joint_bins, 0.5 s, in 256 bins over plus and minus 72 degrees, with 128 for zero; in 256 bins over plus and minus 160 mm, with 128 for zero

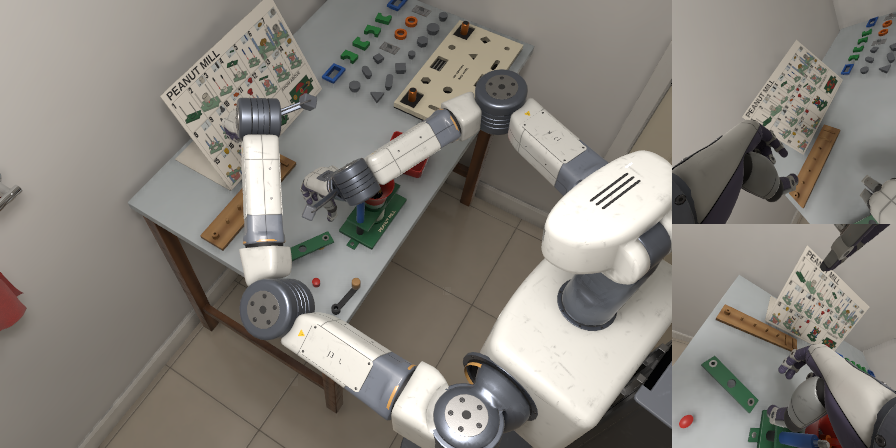R joints 90 17 -98 94 52 -80 89, 598 -4 156, 0 -2 -100, 99 -11 0, 48, tips 15 15 124, 24 79 125, 6 78 125, -10 40 66, -21 39 60. L joints 82 11 -54 62 51 -81 21, 727 44 303, 0 1 -100, -94 33 0, 15, tips 15 -25 125, 15 -68 125, 6 -43 74, -10 -40 66, -21 -40 59. Torso joints 741. Base. Camera 45 480 1268, 38 -36 -85, -71 -70 -2

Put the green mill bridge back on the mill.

115 108 123 102 120 128 144 125 128 127 128 128 128 128 128 129 128 128 128 128 128 128 128 129 128 128 128 128 128 128 41 128 128 128 128 128 128 128 128 128 128 128 128 128 128 128 126 128 128 128
